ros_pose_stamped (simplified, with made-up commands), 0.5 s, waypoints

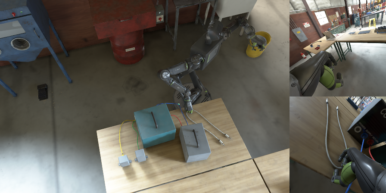R 210 -464 5, -9 6 -99, 82 -57 -11, 15, tips 17 26 106, 17 68 107, 7 44 74, -10 40 66, -21 40 59. L 399 299 337, 34 -24 -91, -91 -32 -26, 15, tips 17 -26 107, 17 -68 108, 6 -43 75, -10 -40 67, -21 -39 59. Base. Camera 668 -1433 2040, -38 34 -86, 74 67 -6
right_pose: {position: {x: 0.2096, y: -0.4639, z: 0.0055}, orientation: {x: -0.885, y: -0.463, z: 0.027, w: 0.048}}
right_gripper: {position: 0.0150}
right_thumb: {thumb_x: 0.0174, thumb_y: 0.0258, thumb_z: 0.1064}
right_index: {index_x: 0.0175, index_y: 0.0678, index_z: 0.1075}
right_middle: {middle_x: 0.0066, middle_y: 0.0438, middle_z: 0.0743}
right_ring: {ring_x: -0.0097, ring_y: 0.0400, ring_z: 0.0659}
right_little: {little_x: -0.0215, little_y: 0.0396, little_z: 0.0590}
left_pose: {position: {x: 0.3992, y: 0.2991, z: 0.3375}, orientation: {x: -0.785, y: 0.581, z: -0.216, w: 0.005}}
left_gripper: {position: 0.0151}
left_thumb: {thumb_x: 0.0173, thumb_y: -0.0258, thumb_z: 0.1065}
left_index: {index_x: 0.0172, index_y: -0.0683, index_z: 0.1079}
left_middle: {middle_x: 0.0063, middle_y: -0.0434, middle_z: 0.0747}
left_ring: {ring_x: -0.0100, ring_y: -0.0398, ring_z: 0.0666}
left_little: {little_x: -0.0214, little_y: -0.0394, little_z: 0.0595}
base: {forward: 0.0000, left: 0.0000, turn_left: 0.000}

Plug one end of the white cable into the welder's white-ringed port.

right_pose: {position: {x: 0.2587, y: -0.4731, z: 0.0655}, orientation: {x: -0.915, y: -0.402, z: 0.004, w: 0.040}}
right_gripper: {position: 0.0145}
right_thumb: {thumb_x: 0.0173, thumb_y: 0.0256, thumb_z: 0.1064}
right_middle: {middle_x: 0.0066, middle_y: 0.0435, middle_z: 0.0739}
right_ring: {ring_x: -0.0098, ring_y: 0.0399, ring_z: 0.0659}
right_little: {little_x: -0.0210, little_y: 0.0396, little_z: 0.0585}
left_pose: {position: {x: 0.3995, y: 0.2992, z: 0.3373}, orientation: {x: -0.785, y: 0.581, z: -0.216, w: 0.005}}
left_thumb: {thumb_x: 0.0173, thumb_y: -0.0259, thumb_z: 0.1065}
left_index: {index_x: 0.0171, index_y: -0.0682, index_z: 0.1079}
left_middle: {middle_x: 0.0063, middle_y: -0.0433, middle_z: 0.0747}
left_ring: {ring_x: -0.0100, ring_y: -0.0407, ring_z: 0.0671}
left_little: {little_x: -0.0211, little_y: -0.0394, little_z: 0.0592}
base: {forward: 0.0001, left: 0.0001, turn_left: 0.000}
